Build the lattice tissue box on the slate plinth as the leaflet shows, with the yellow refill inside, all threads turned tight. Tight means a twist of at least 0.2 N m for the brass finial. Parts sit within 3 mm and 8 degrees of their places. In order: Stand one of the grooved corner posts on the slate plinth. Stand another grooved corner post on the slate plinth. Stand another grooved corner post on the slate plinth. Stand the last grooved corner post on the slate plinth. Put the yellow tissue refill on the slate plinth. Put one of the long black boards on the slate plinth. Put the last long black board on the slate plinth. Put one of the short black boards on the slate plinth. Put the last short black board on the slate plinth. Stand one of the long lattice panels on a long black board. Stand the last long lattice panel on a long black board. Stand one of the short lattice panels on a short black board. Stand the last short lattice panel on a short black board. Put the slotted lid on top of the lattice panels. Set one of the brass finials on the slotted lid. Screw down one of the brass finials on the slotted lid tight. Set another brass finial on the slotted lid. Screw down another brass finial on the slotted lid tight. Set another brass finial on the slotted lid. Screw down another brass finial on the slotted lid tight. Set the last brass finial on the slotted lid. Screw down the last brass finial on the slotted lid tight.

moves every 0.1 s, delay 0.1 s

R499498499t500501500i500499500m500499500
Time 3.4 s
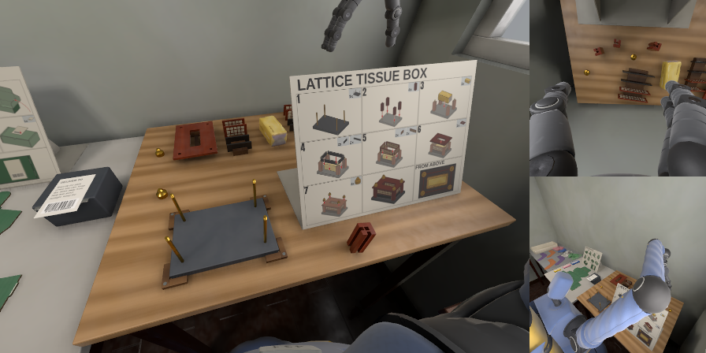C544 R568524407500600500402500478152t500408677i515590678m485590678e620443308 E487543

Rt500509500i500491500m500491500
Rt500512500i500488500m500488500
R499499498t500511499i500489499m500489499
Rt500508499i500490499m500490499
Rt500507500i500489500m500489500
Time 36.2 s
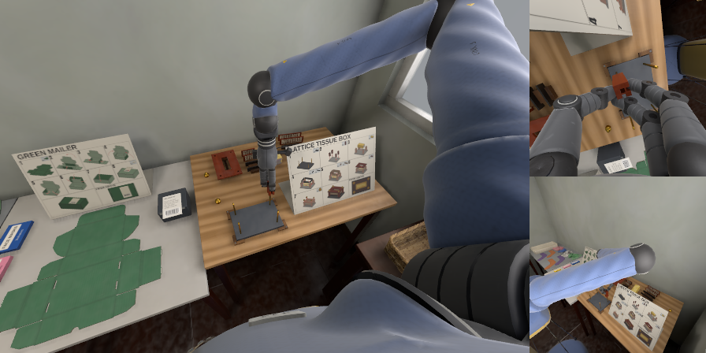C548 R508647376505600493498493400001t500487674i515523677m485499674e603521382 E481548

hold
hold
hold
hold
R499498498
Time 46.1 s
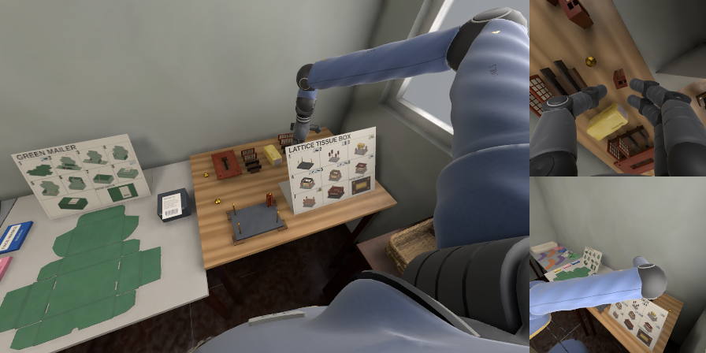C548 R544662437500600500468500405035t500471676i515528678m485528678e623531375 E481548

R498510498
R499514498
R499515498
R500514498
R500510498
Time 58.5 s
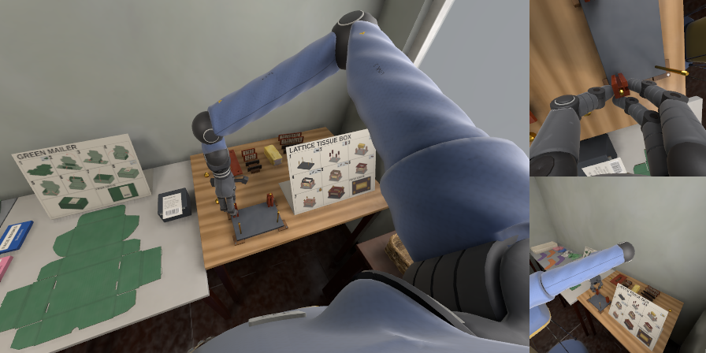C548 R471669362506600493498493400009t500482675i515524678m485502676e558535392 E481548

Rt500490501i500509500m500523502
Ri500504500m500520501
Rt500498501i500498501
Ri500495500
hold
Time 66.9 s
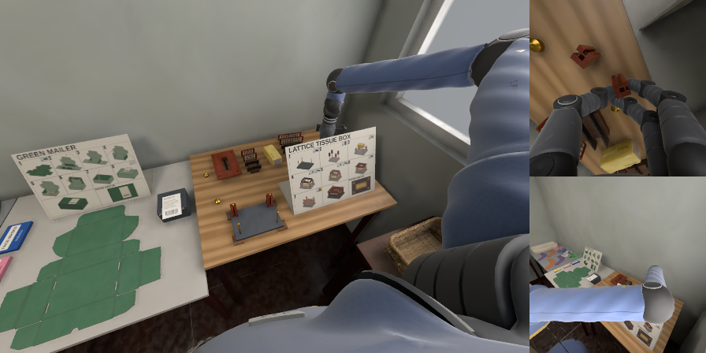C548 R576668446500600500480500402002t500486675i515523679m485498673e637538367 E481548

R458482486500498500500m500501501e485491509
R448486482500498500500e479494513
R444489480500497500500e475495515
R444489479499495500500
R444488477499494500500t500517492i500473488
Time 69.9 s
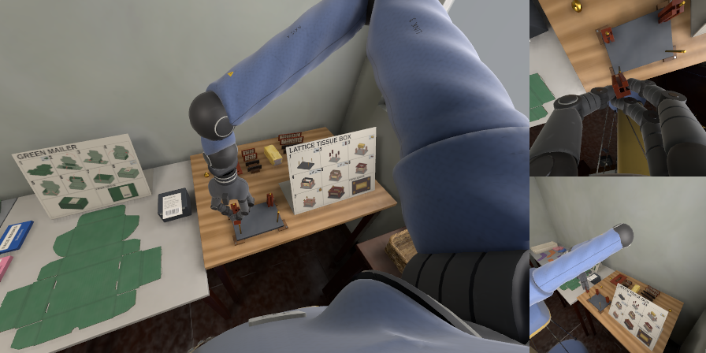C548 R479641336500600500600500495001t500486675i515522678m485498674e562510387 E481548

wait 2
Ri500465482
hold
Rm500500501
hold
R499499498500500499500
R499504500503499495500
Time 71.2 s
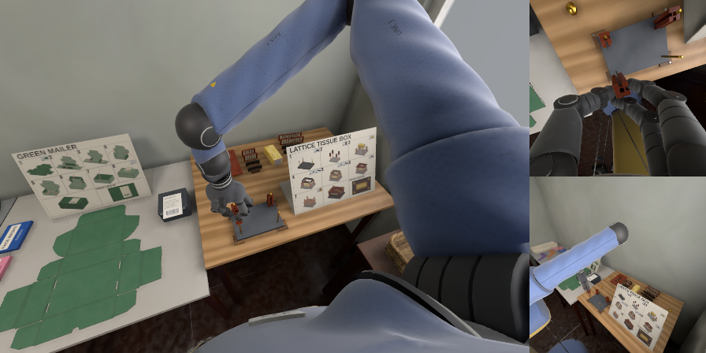C548 R479645338508600505600492497001t500486675i515522678m485498674e551510387 E481548

R500504499
R499504499
R500502499
R501502499i500464481m500501501
R499501500
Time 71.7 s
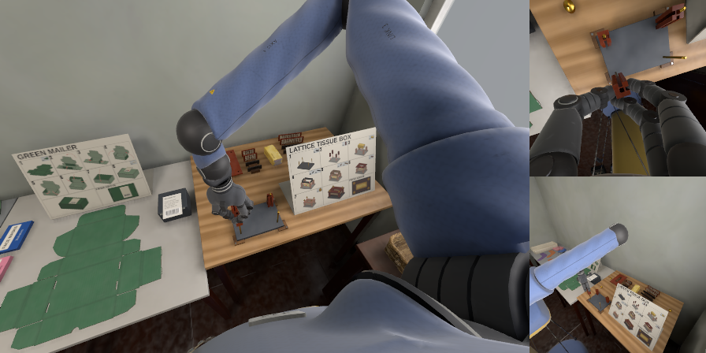C548 R479648338508600506600492497001t500486675i515522678m485498674e549512387 E481548

R497500500
R497500498i500465481m500502501
R498500496i500466482
R500500496
R502500497i500465481
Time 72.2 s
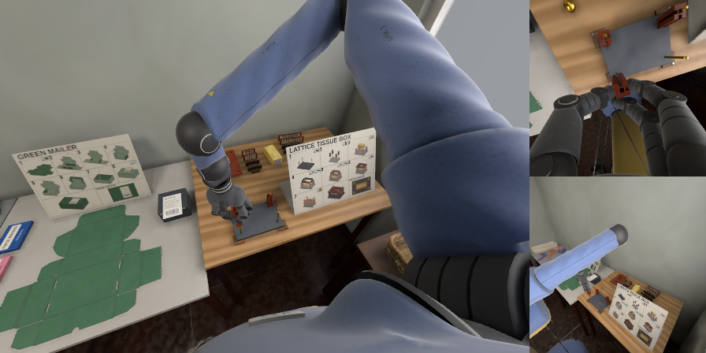C548 R479649337508600506600492497001t500486675i515522678m485498674e548513387 E481548

R502500499
R501500501
R499501500
R498502499
hold
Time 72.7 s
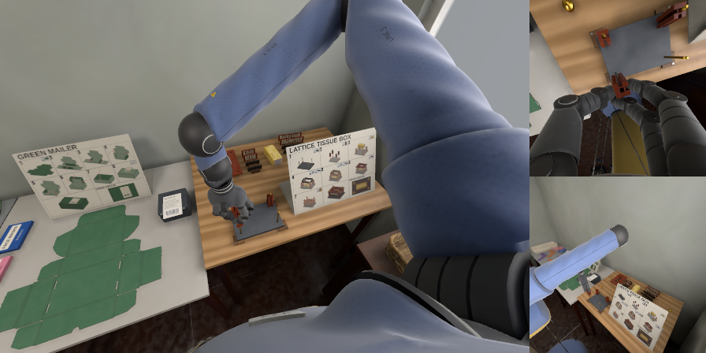C548 R479649338508600506600492497001t500486675i515522677m485498674e549513388 E481548

R499500498
hold
hold
R500506499
R500514499t500522489m500503502
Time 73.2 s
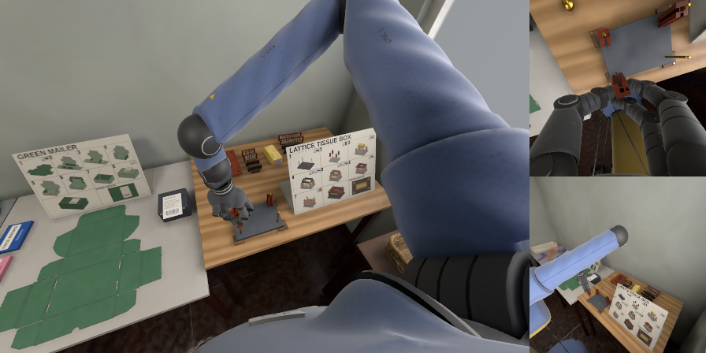C548 R479650337508600506600492497001t500486675i515522677m485498674e548514388 E481548

R499521499
R500525499e495520504
R500526498
R500524498i500464481
R500518498
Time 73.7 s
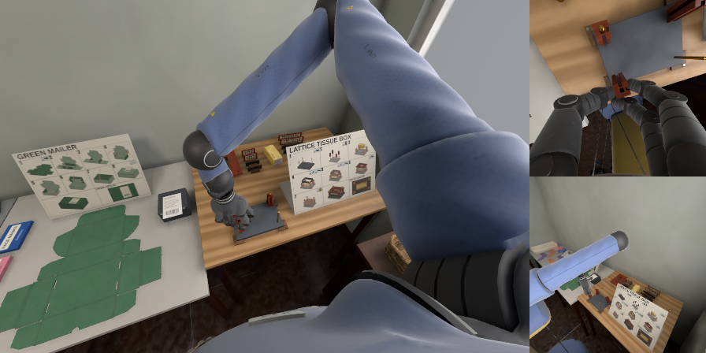C548 R479662337508600506600492497002t500486675i515522677m485499674e545523390 E481548

R500511499
Ri500465482
R499500499
hold
hold
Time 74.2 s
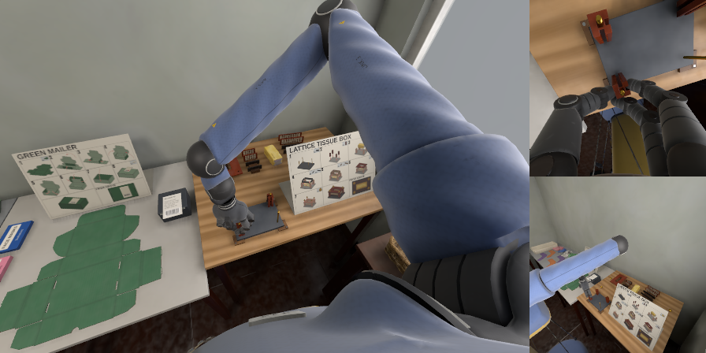C548 R479668337508600506600492497002t500486675i515522677m485499674e544529391 E481548

Rt500517492i500473488m500502502
R500499498t500506498i500490497m500501501
Rt500499500i500501500m500501500
Rt500498500i500502500m500503500
Rt500497499i500502499m500505500
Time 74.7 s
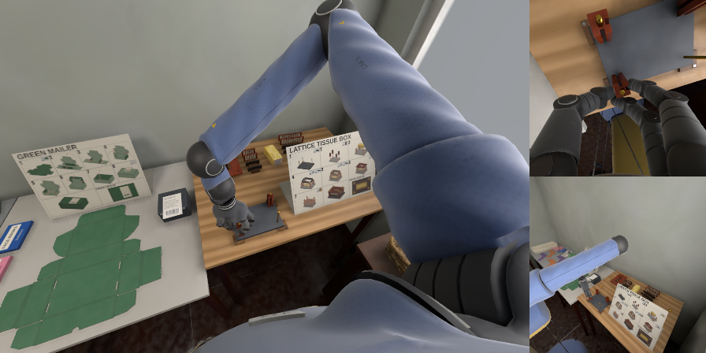C548 R479668337508600506600492497004t500485676i515525678m485498674e544529391 E481548

Rt500496500i500503500m500506501
Rt500487500i500511500m500525502
Rt500489501m500524503
Rt500492501i500505500m500520502
Ri500498500m500510502
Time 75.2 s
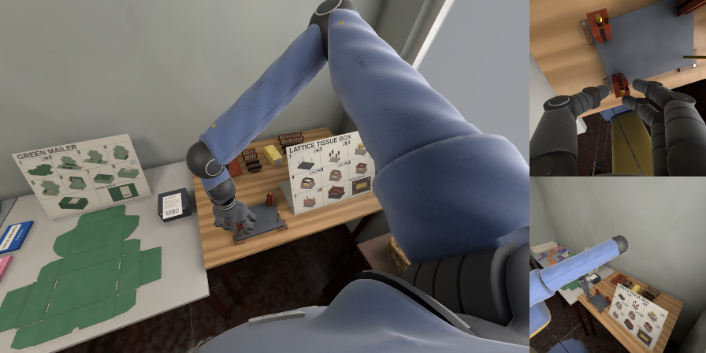C548 R479668337508600506600492497033t500472676i515535678m485521677e544529391 E481548

Ri500494500
Ri500494500
R499499498t500499500
hold
R499498498
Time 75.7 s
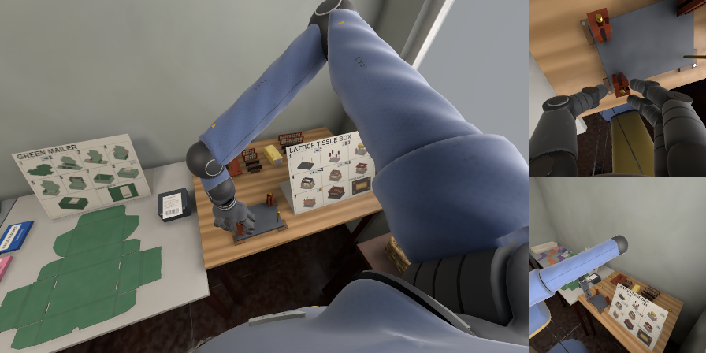C548 R479668337508600506600492497035t500471676i515529678m485527678e544529391 E481548

R500492499
R500484499
R499474498
R500470500e509475495
R503473512
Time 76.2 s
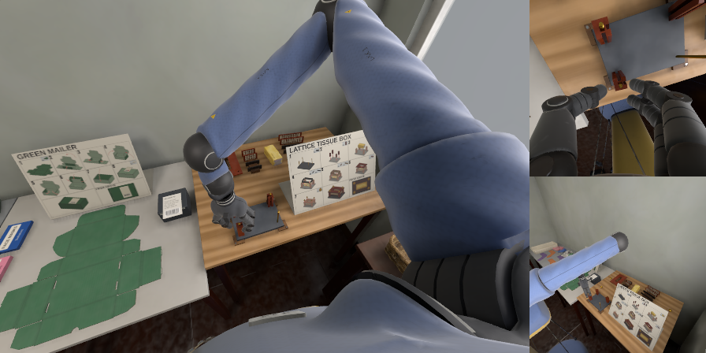C548 R479660337508600506600493497035t500470676i515528678m485527678e545524390 E481548

R506480525
R511489541
R515496552
R517499556e545500498
R517499557500499500500e540498496
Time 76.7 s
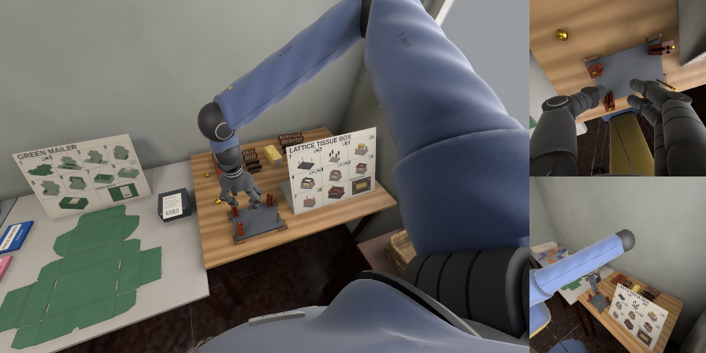C548 R485653358508600505600492497035t500470676i515528678m485528678e563516388 E481548

R517498555e537500496
R518498555501499500500e534502496
R521499555501498500500e532504496
R523499555501498501500e530504495
R526500554501497501500e529503494
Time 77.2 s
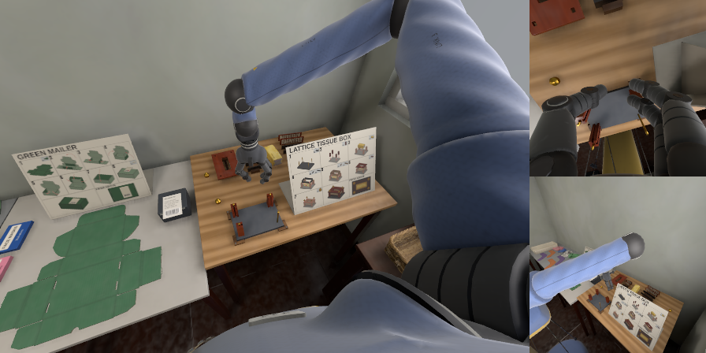C548 R496653389507600504600493500035t500470676i515528678m485528678e582516386 E481548

R528499552500496501500e528504494
R533499547500495501500e530505493
R538500544500493502500e534505491
R546500537499491502500
R551498531499490502500e547518487
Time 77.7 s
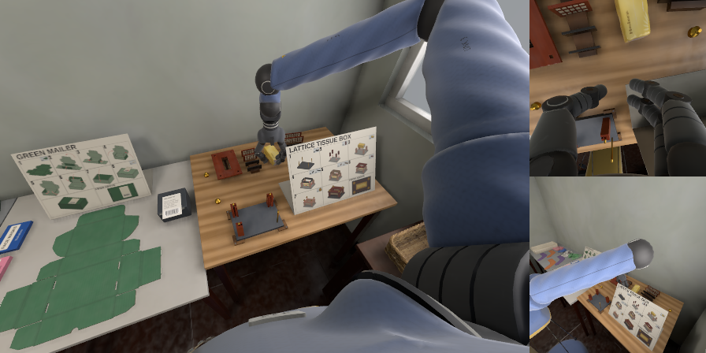C548 R514653417504600503599496511035t500470676i515528678m485528678e599517382 E481548

R552499528499492502500e547521486
R552502527499494501500e535512487
R550502528500496501500
R550502528500497500500e527515489
R552503527e526521490
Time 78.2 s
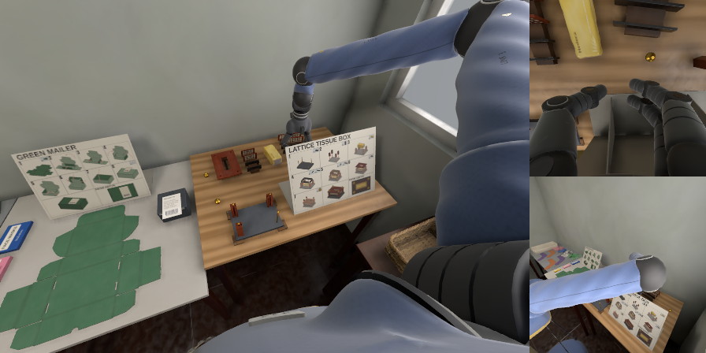C548 R543654434500600501597500523035t500470676i515528678m485528678e621524374 E481548

R554505526500499500500e523517490
R553505523e518510491
R551505520e515509492
R547505517501499499500e512507493
R544505515e509506495
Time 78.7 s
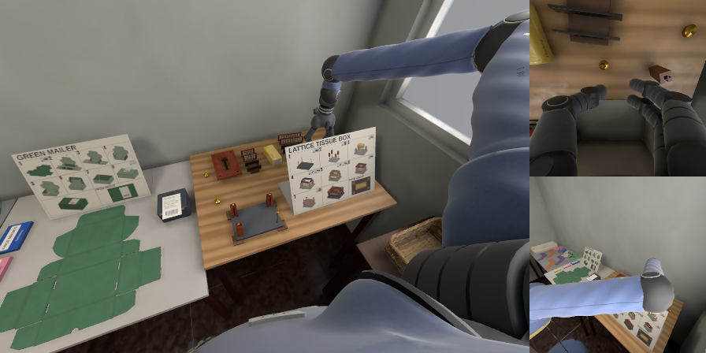C548 R572658448499600499597501525035t500470676i515528678m485528678e633530368 E481548

R540504514
R536504511
R527503508
R517500505
R507499502
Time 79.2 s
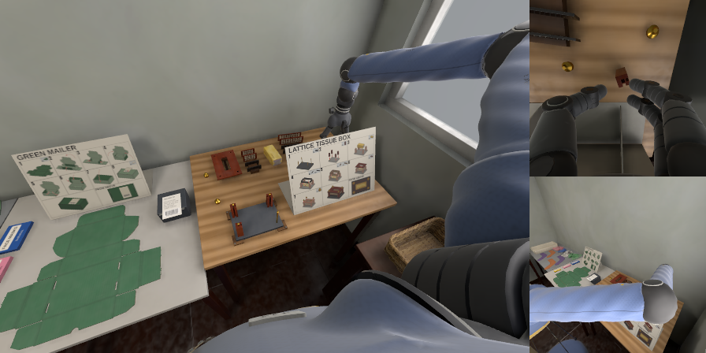C548 R591662455500600500597500526035t500470676i515528678m485528678e638533365 E481548

R501498499
hold
hold
hold
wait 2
R498504499500501500500
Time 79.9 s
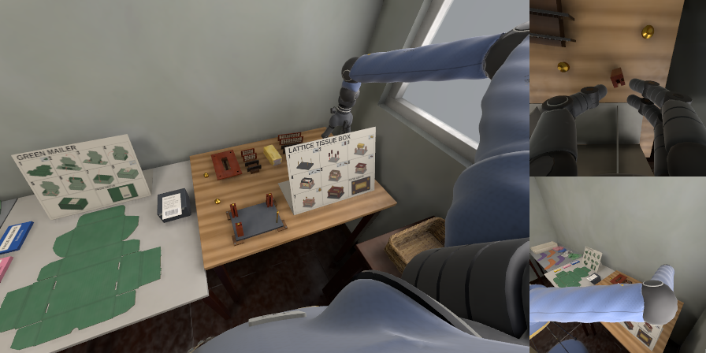C548 R592662455500600500597500526035t500470676i515528678m485528678e639533365 E481548

R497509499
R497513499e496515505
R498516499e498520504
R500515499501501500500
R500510499
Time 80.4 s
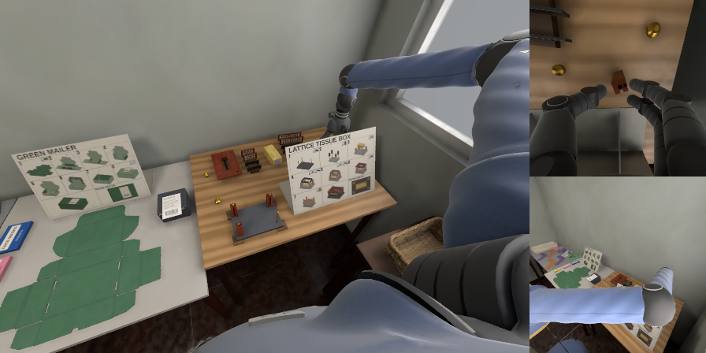C548 R592669455500600500597500525035t500470676i515528678m485528678e638538366 E481548

R499504498
R499500498
hold
hold
Rt500505500i500496500m500495500
hold
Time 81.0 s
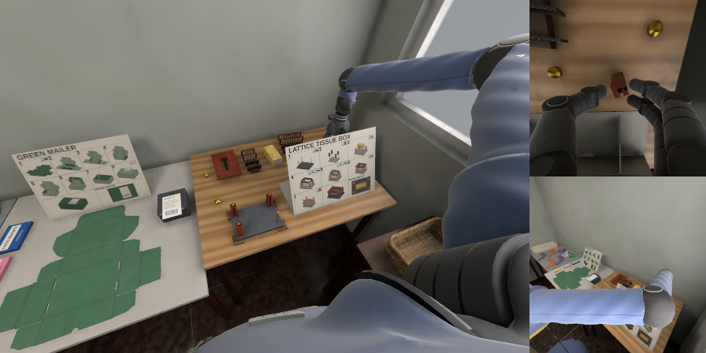C548 R592671455500600501597500524035t500470676i515528678m485527678e638540366 E481548

Ri500496500m500495500
Rt500504500i500496500m500495500
Rt500504500i500496500m500495500
Rt500504500i500496500m500495500
Rt500504500i500496500m500495500
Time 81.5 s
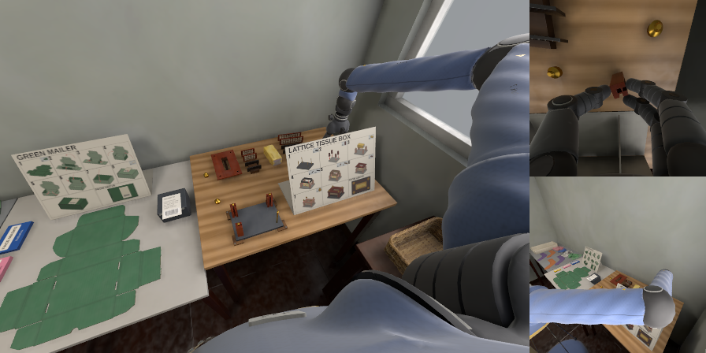C548 R592671455500600501597500524020t500478676i515522678m485520678e638540366 E481548

Rt500504500i500496500m500495500
Rt500499500i500501500m500495500
Rm500495500
Rm500495500
Rm500495500
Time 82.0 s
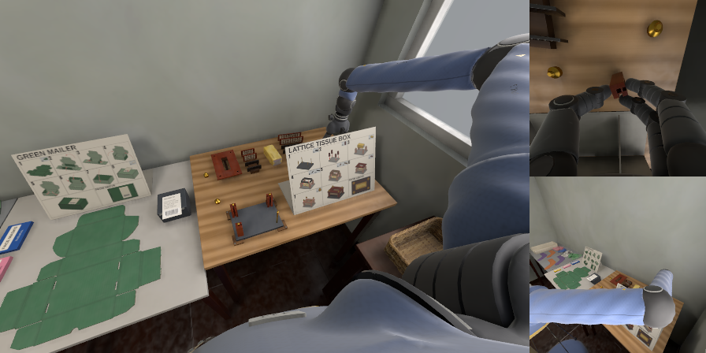C548 R592671455500600501597500524016t500478677i515522678m485513678e638540366 E481548

Rt500501500m500499500
Rt500512496i500491497m500492496
Rt500503500i500497500m500497500
Rt500502499i500498499m500498499
Rt500511495i500488496m500492497
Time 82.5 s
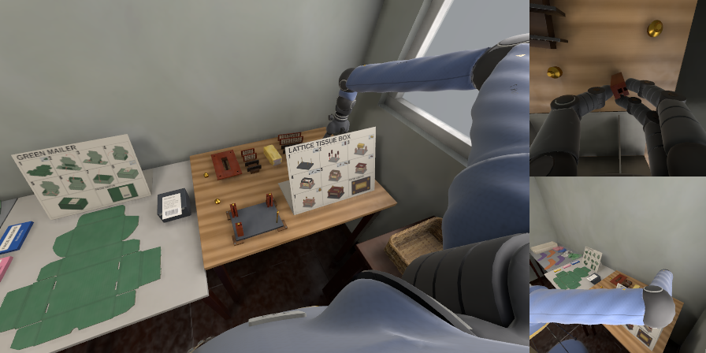C548 R592671455500600501597500524010t500481676i515521678m485506677e638540366 E481548

Rt500523489i500480492m500484492
Rt500527486i500476490m500482490
Rt500520491i500479492m500490495
Rt500515494m500499500
Rm500500501
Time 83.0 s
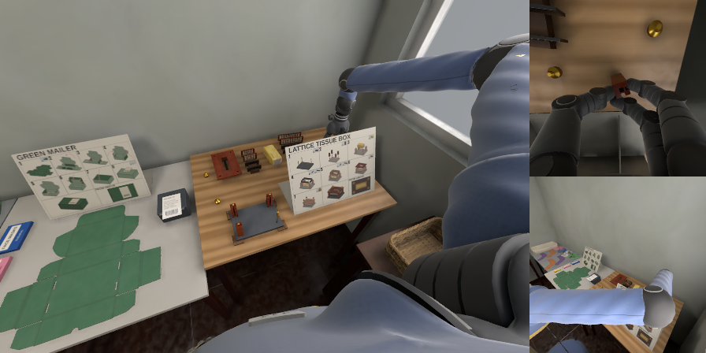C548 R592671455500600501597500524002t500485674i515522678m485497673e638540366 E481548

hold
hold
R499491499
R497484498
R488478495500503500500
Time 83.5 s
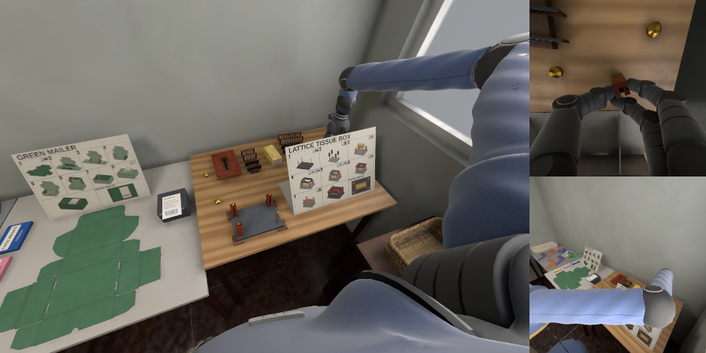C548 R591669455500600501597500524002t500485675i515522678m485498674e638540366 E481548

R477476492500507500500
R462476488500512500500
R451479485499518500500t500517492i500476490
R446481482499523500500t500520491i500474489m500497499
R445484480500527500500t500522488i500471487m500495497e483497511
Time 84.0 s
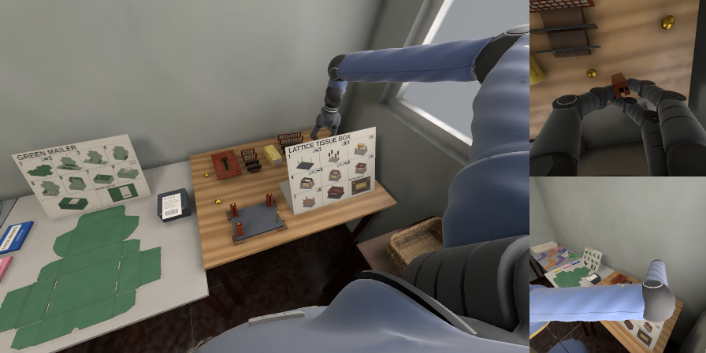C548 R573658450500600501600500501002t500485675i515522678m485498674e636536367 E481548

R446486478500531500500t500523488i500470487m500494497e481498512
R446486477499533500500t500524487i500469486m500493497e478501514
R448488476499534501500t500524488e479502513
R448489476500535501500
R451490475500536500500
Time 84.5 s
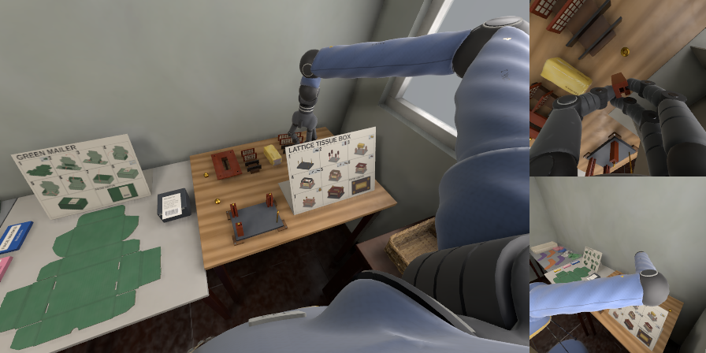C548 R544651438500600501582500443001t500486674i515522678m485497674e627534373 E481548

R452490474499536500500
R454491472499535501500e477504512
R455491471500535501500i500468486m500495498e477501511
R457491470500535500500
R460491468499534500500
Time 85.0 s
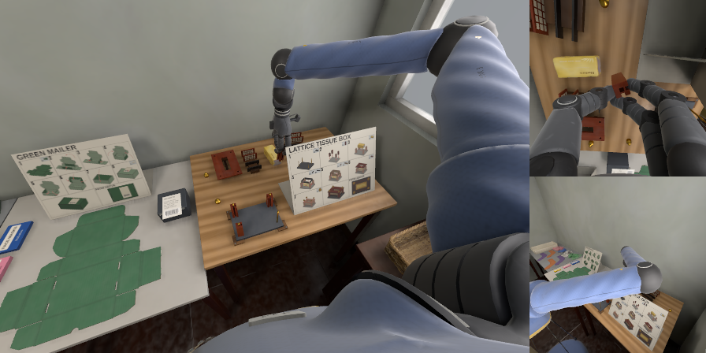C548 R518647423500600501527501404001t500486675i515522678m485497674e615535379 E481548

R463491465499533501500e479498508
R466490463499533501500e479486506
R473489459499532500500e485487504
R480490454500531500500i500468485e490490502
R489491450500531500500e497486499
